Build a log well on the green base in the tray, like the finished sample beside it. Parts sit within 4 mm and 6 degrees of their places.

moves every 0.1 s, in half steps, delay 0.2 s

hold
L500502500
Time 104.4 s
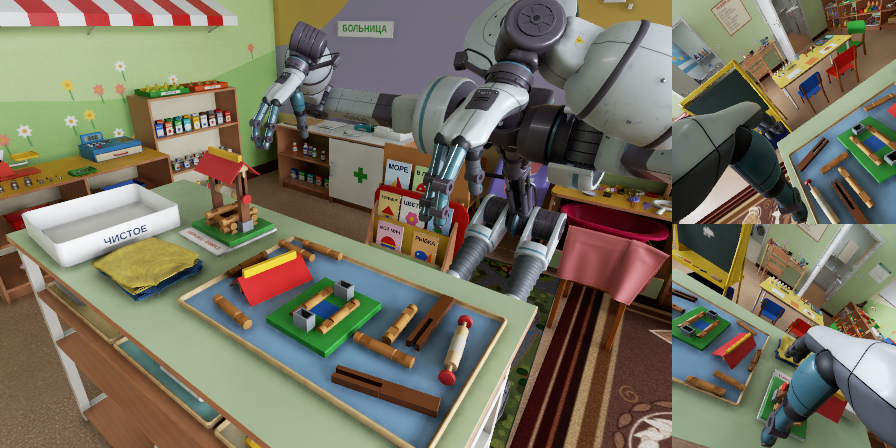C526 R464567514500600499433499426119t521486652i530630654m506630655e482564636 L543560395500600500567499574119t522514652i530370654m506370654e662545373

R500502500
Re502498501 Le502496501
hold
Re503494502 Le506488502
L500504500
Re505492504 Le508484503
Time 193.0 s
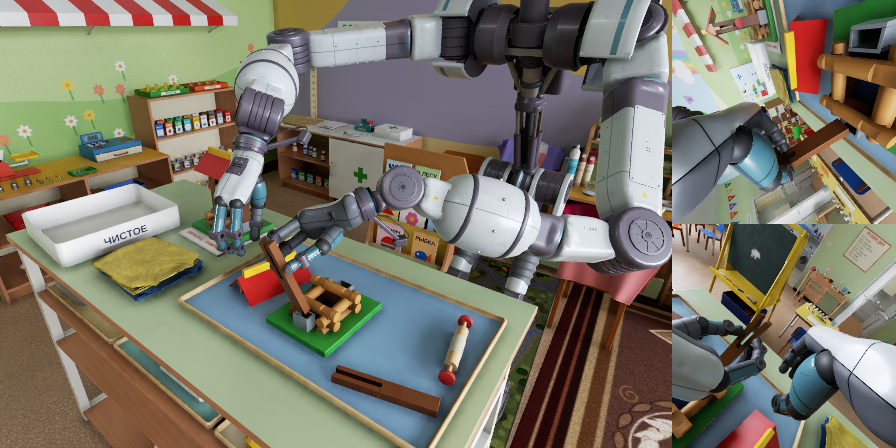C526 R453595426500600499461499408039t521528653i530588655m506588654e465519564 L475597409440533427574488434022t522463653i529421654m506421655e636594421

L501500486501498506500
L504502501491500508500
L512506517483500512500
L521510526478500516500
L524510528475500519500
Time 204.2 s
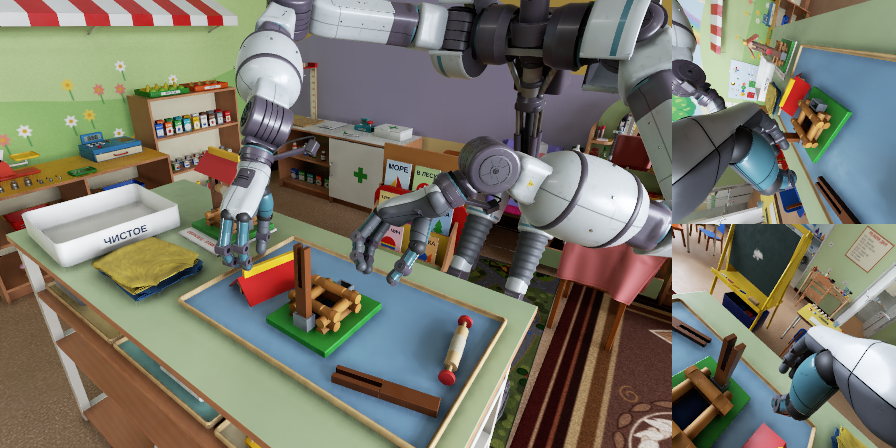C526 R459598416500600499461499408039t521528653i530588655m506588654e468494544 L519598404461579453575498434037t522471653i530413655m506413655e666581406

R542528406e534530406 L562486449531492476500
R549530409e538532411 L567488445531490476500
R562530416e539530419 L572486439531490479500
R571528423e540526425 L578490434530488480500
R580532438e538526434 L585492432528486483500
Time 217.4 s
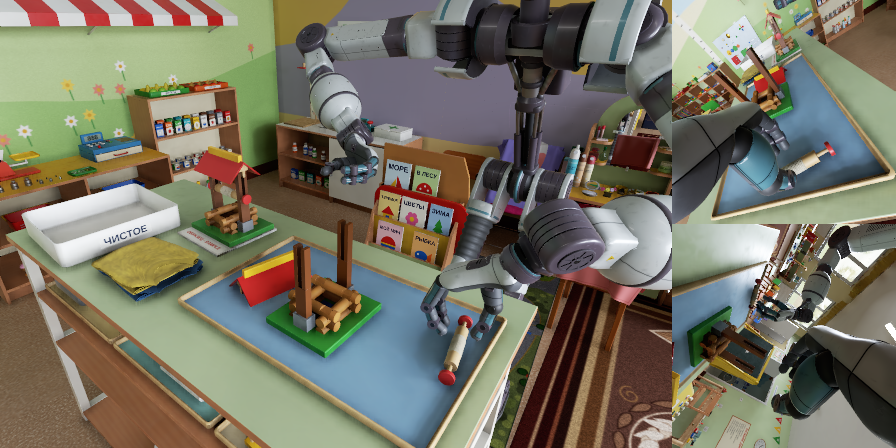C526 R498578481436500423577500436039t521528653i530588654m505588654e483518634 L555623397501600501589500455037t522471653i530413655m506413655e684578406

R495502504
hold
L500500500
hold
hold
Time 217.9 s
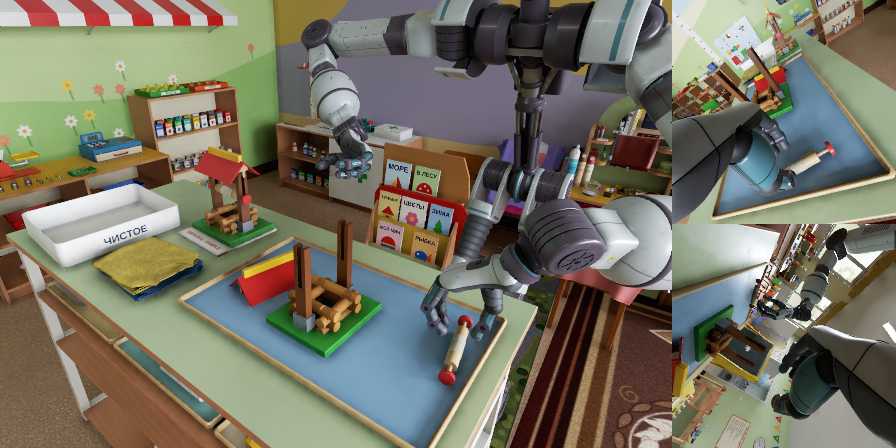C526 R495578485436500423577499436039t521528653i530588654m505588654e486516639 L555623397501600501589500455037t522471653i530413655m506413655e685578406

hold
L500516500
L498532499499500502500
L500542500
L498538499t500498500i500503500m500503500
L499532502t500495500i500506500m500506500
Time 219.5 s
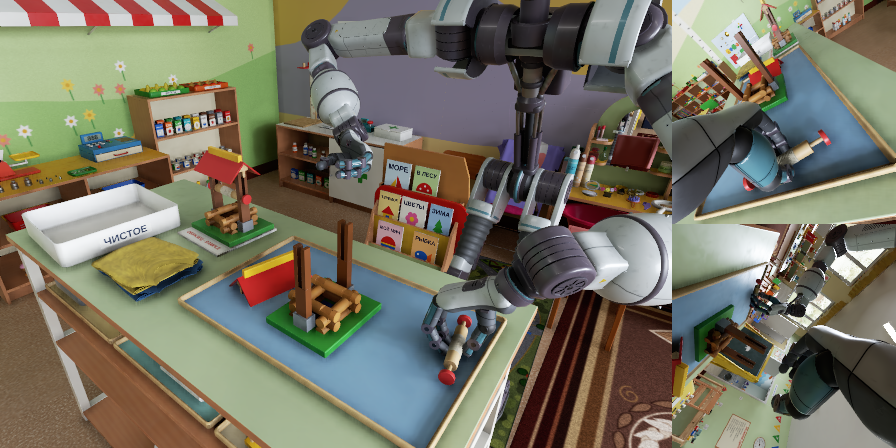C526 R495578485436500423577499436039t521528653i530588654m505588654e486516639 L554633397500600500589500455017t522461652i530424654m506423654e684582409

hold
Lt503475492i500517494m500509497
Lt502476492i499516494
L500494500t502477493i499515495m500508497
L496468502t502479493i499514495
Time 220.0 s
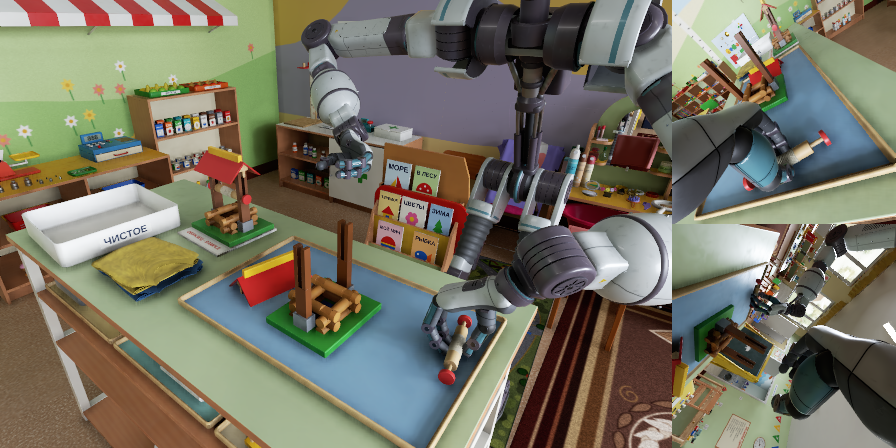C526 R495578485436500423577499436039t521528653i530588654m505588654e486516639 L554633397500600500589500455017t522462653i530424654m506424654e684582409

L488438506500502500500t502480494
L466422514500504500500i500513496m500507497
L443420525500506500500t502481494
L430422529501508498500
L426424531501508498500i500512496
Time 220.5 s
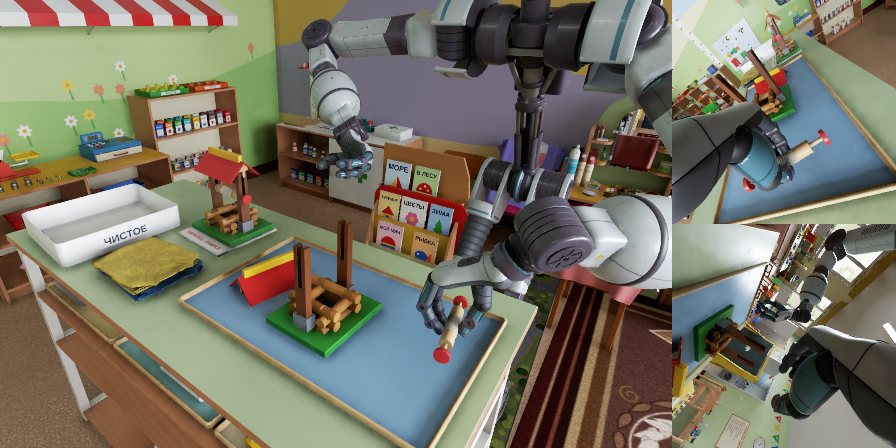C526 R496578485436500423577500436039t521528653i530588654m505588654e486516639 L548618400500600500588500453017t522462653i530424654m505424654e678579405

L426426531501508498500t502482495
L426426531500508500500m501506498
L423428535500508500500
L420432535500508500500
L419434534500508500500
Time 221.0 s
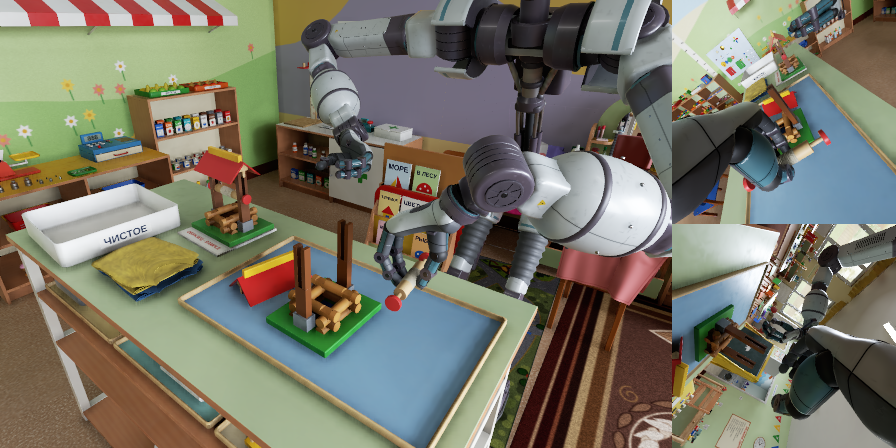C526 R495578485436500423577499436039t521528653i530588654m505588654e486516639 L530600407501600501585500447018t522462653i530424654m506424655e659576402

L419434534499508502500
L418438535499508502500
L416442537500508500500
L415454536502508501500
L420472535500508500500
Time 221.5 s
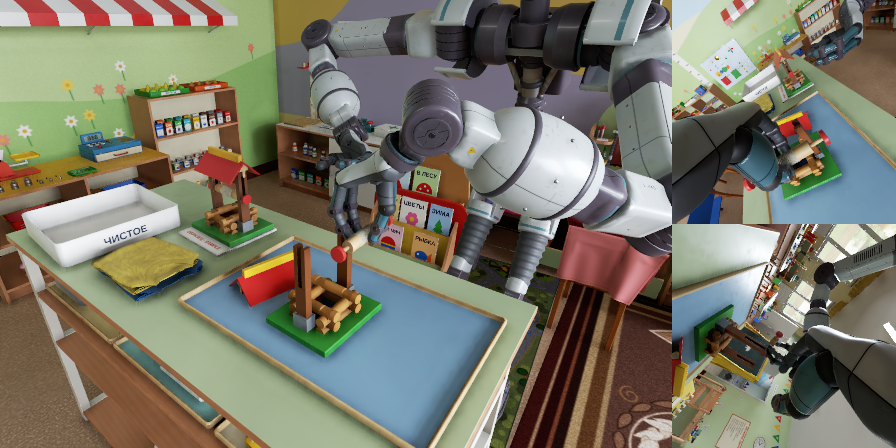C526 R496578485436500423577500436039t521528653i530588654m505588654e486516639 L506582418501600500580500440018t522462653i530424654m506424655e628567402

L443502525
L467522513499504502500
L490522503
L500508500
hold
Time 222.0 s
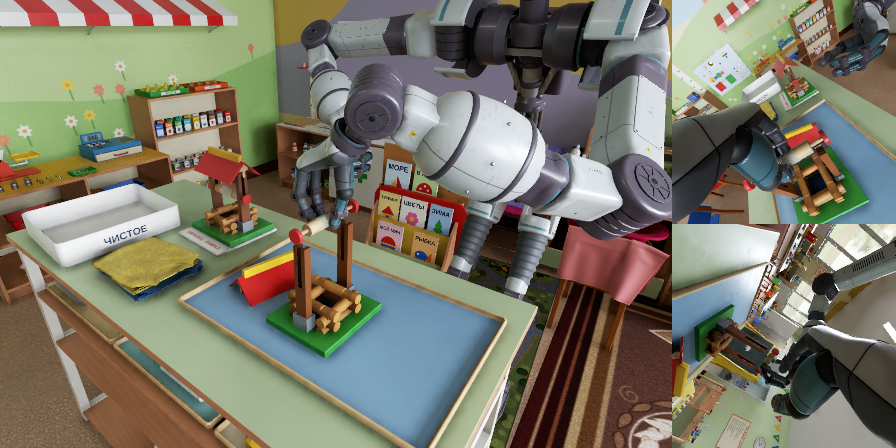C526 R495578485436500423577499436039t521528653i530588654m505588654e486516639 L493582423501600500577499436018t522462653i530424654m506424655e615564406

hold
hold
hold
L500500500
hold
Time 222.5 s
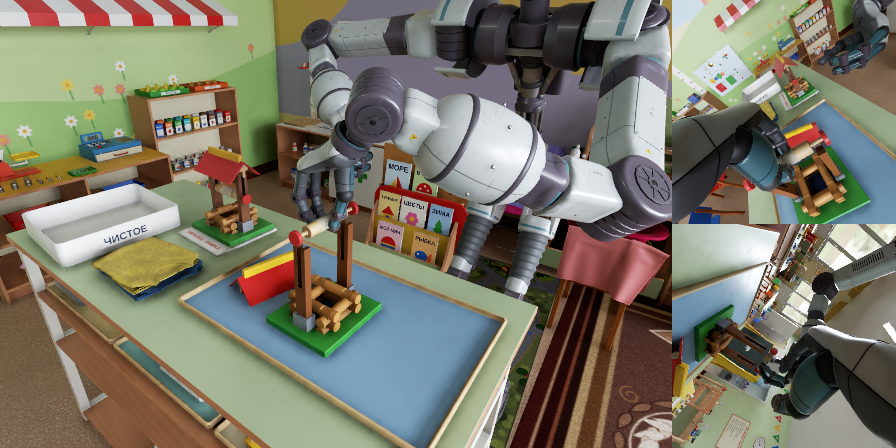C526 R495578485436500423577499436039t521528653i530588654m505588654e486516639 L493582423501600500577500436018t522462653i530424654m506424655e616564406

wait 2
L497506500498498499500
L497512500
L497518500497498500500
L500522500
L500524500
L500522500
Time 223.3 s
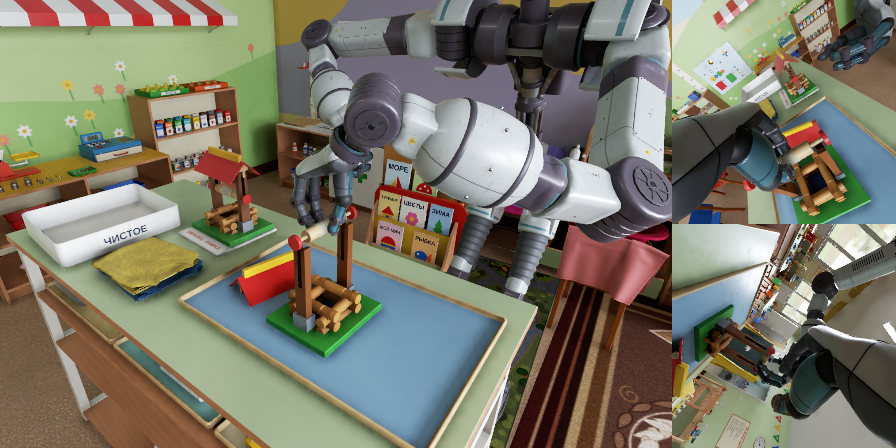C526 R495578485436500423577499436039t521528653i530588654m505588654e486516639 L493585423501600499578499437018t522462653i530424654m506424655e616565406

L500518500
L500516500
hold
hold
hold
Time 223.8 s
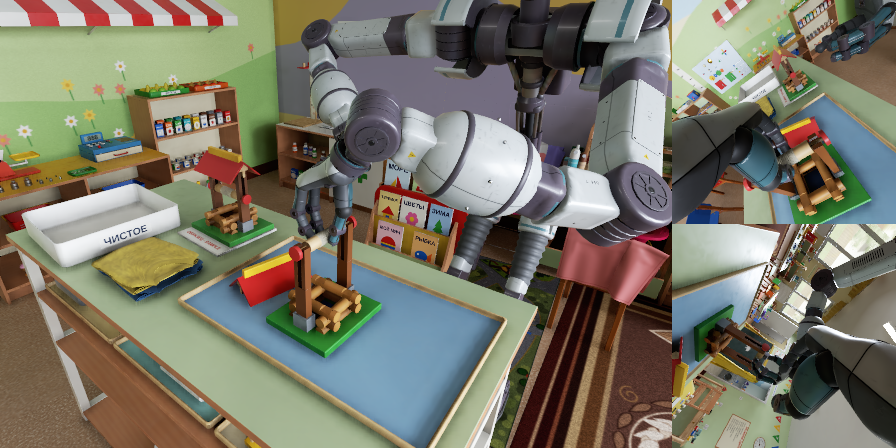C526 R495578485436500423577499436039t521528653i530588654m505588654e486516639 L493590423501600499578499437018t522462653i530424654m506424655e617568407

hold
hold
L500516500
L500532500
L500548500501500498500
L501552498e508514506
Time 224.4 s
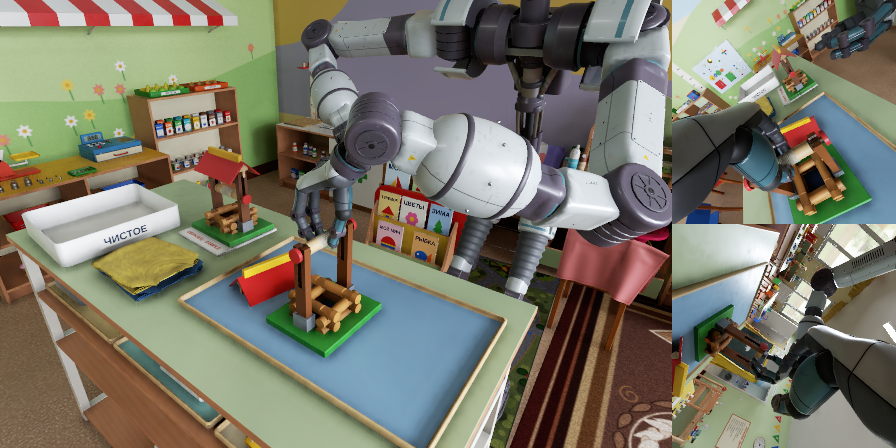C526 R495578485436500423577499436039t521528653i530588654m505588654e486516639 L493592423501600499578499437018t522462653i530424654m506424655e617568407

L500554500
L500548500
L500540500
L500528500t501487497i500508498m500505498
L500514500t500496499i500503499m500502499
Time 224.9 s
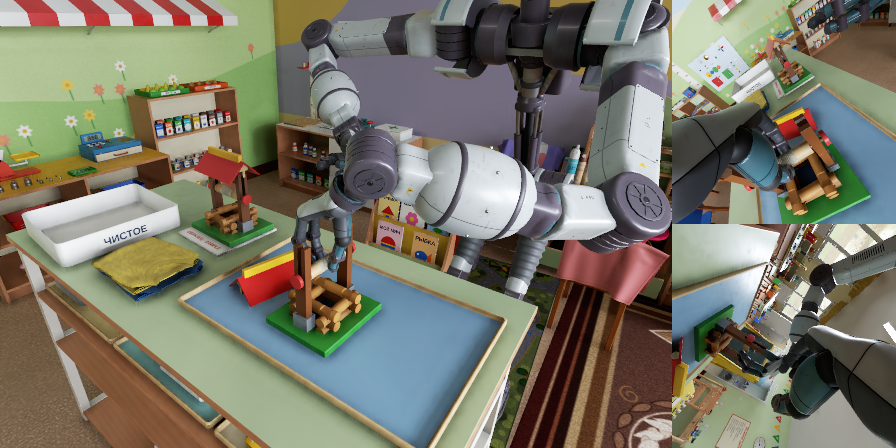C526 R495578485436500423577499436039t521528653i530588654m505588654e486516639 L493606423502600499578498437018t522462653i530424654m506424655e619573410

L500506500t500501500i500499500m500499500
hold
Li500499500m500499500
Lt500501500i500499500m500499500
Lt500503500i500497500m500497500
Lt500507500i500492500m500492500
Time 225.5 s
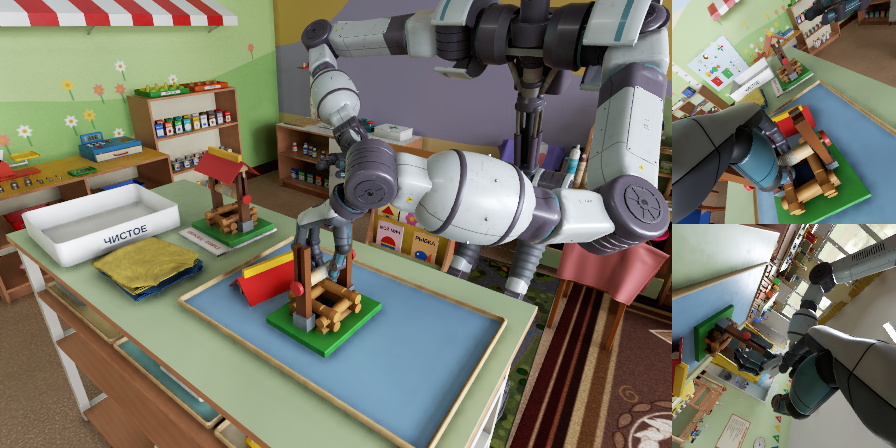C526 R495578485436500423577499436039t521528653i530588654m505588654e486516639 L493608423501600499578499437021t522464653i530422655m506422655e619574411

Lt500507500m500492500
Lt500504500
Lt500501500
hold
hold
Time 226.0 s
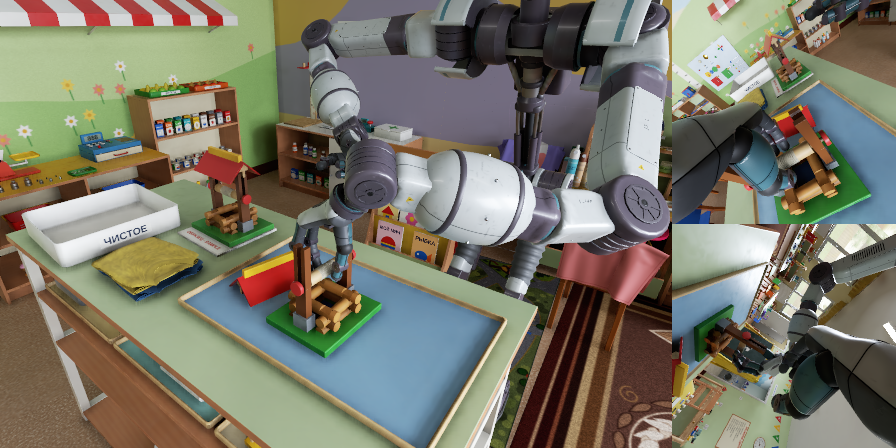C526 R495578485436500423577499436039t521528653i530588654m505588654e486516639 L493608423501600499578499437037t521471653i530414655m506413655e619574411

L498470503500502500500
L489442511500504500500t500498500i500502500m500503500
L463440535502506501500t500495500i500505500m500505500
L438466561500510500500t501492499i500505499m500503499
L421488573500512500500t500499500i500501500m500502500
L417498575500512500500t500499500i500501500m500502500
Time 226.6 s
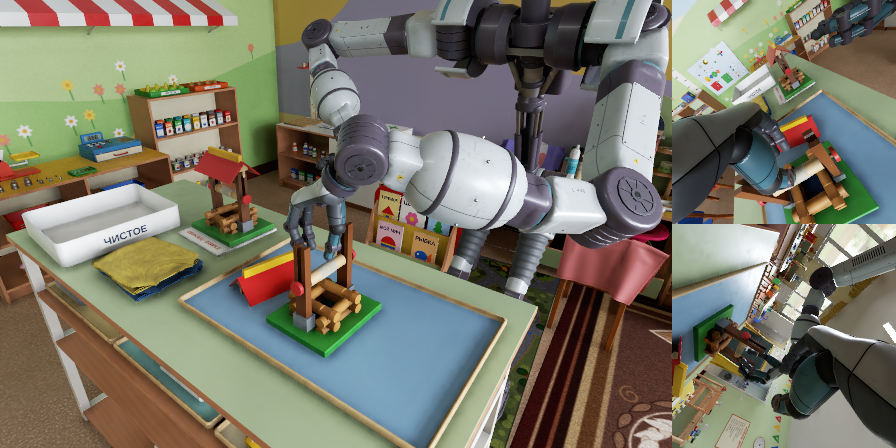C526 R496578485436500423577500436039t521528653i530588654m505588654e486516639 L488599428501600500575499434030t521468653i530417655m506417655e615571411

L420514575500512500500t500494499i500505499m500504499
L424522573502510501500t500501500i500501500m500501500
L433542565502510501500t500498500i500502500m500501500
L447556553499510502500t499503501i500498501m500499501e449496547
L467558533499508502500m500499500e471502531
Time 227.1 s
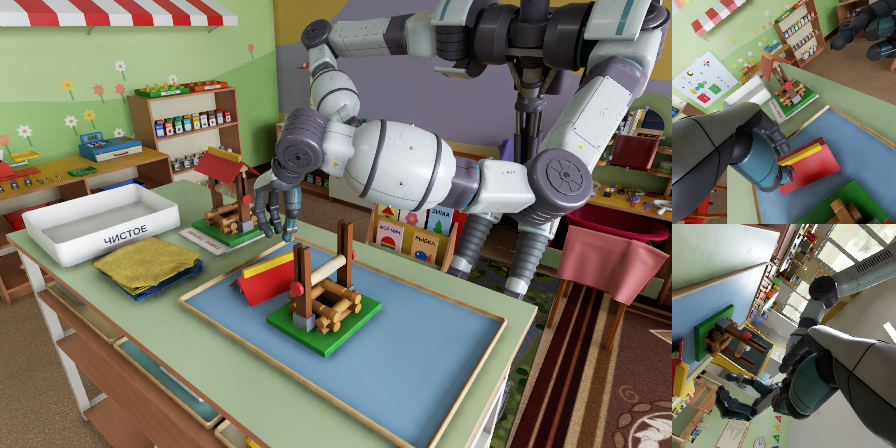C526 R496578485436500423577499436039t521528653i530588654m505588654e486516639 L466602450502600501567500426024t522464653i530420654m506419654e589566426

L485548513500506503500e489500511
L497530500
hold
hold
L500502503
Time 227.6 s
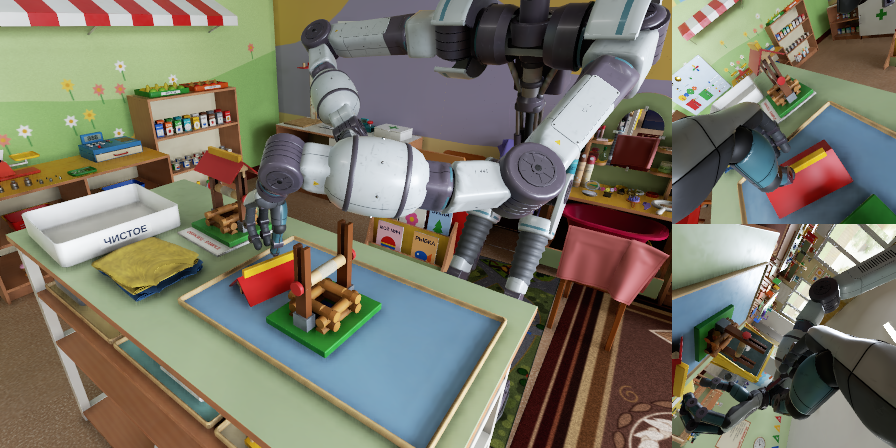C526 R495578485436500423577499436039t521528653i530588654m505588654e486516639 L461612454501600500563500423026t521466653i530420655m506419654e585566430

hold
L500500500
hold
hold
hold
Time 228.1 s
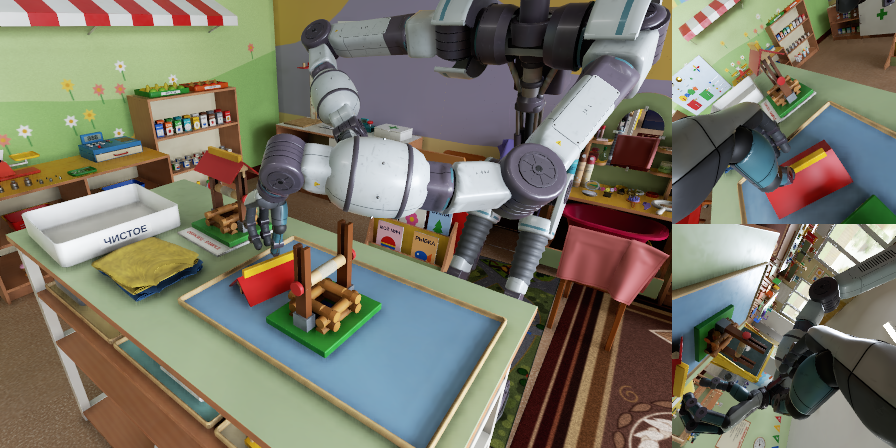C526 R495578485436500423577499436039t521528653i530588654m505588654e486516639 L461612454500600501563500423026t521466653i530420655m506419654e585566430

hold
L498516499e499492494
L497532498e500488490
L498540496e500496497
L500540500t500497500i500503500m500502500e501508506
L500530500t500494500i500506500m500505500e500510507
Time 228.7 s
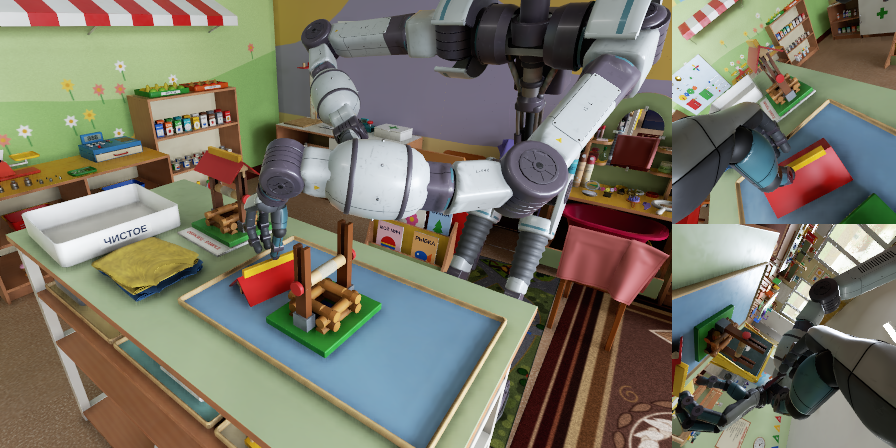C526 R495578485436500423577499436039t521528653i530588654m505588654e486516639 L461616454501600500564500423026t521466653i530420655m506419654e585565429

L500520500
L500510500t500495500i500506500m500505500
Lt500495500i500506500m500505500
Lt500495500i500506500m500505500
Lt500495500i500507500m500505500
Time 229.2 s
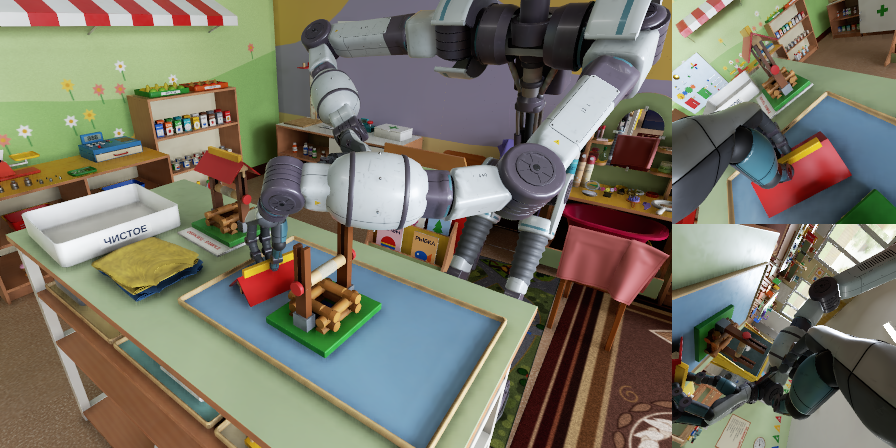C526 R495578485436500423577499436039t521528653i530588654m505588654e486516639 L461623454501600501564500423015t521460653i530425655m506423655e585566431

Lt500500499i500501499m500505500
Lt501493498i499506498m500502499
Lt502481494i499513495m500504497
Lt503470489i499519493m500507496
Lt504467487i499521491m501509496
